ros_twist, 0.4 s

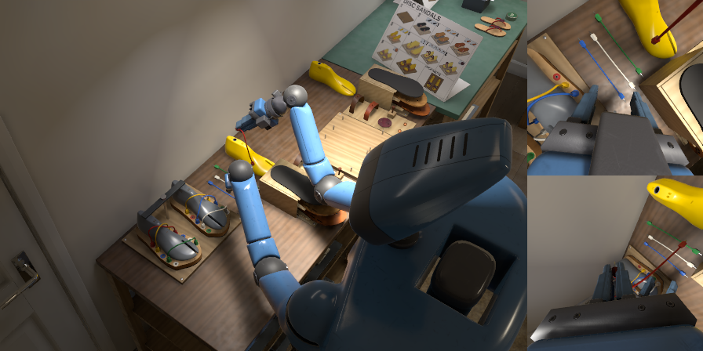R 700 -304 1100, 67 39 -63, -51 -39 -77, 11. L 635 -203 926, 32 -35 -88, -72 -69 1, 60. Base. Camera -119 680 2285, 40 -54 -75, -80 -60 0

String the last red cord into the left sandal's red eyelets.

right_twist: {linear: {x: 0.004, y: 0.026, z: -0.009}, angular: {x: 0.02, y: -0.04, z: 0.19}}
right_gripper: {position: 0.000}
left_twist: {linear: {x: 0.000, y: 0.001, z: 0.000}, angular: {x: 0.00, y: 0.00, z: 0.00}}
left_gripper: {position: 0.060}
cmd_vel: {linear: {x: 0.000, y: 0.000}, angular: {z: 0.000}}
